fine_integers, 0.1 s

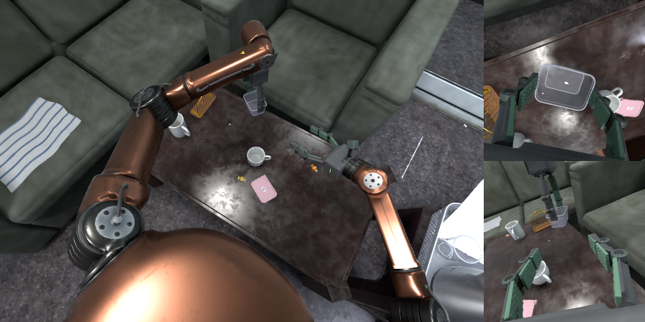R 718 70 640, 24 91 -35, 97 -26 0, 90. L 770 320 607, -3 -9 -100, -51 -86 9, 90. Camera 287 33 1366, 29 21 -93, 59 -81 0
71817,6981,63963,-16837,-12989,-11774,8953,77020,31964,60680,29427,-8005,-80,9035

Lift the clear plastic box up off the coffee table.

72043,7747,63809,-16837,-12997,-11781,8955,76031,25047,62022,28466,-5356,-459,8836
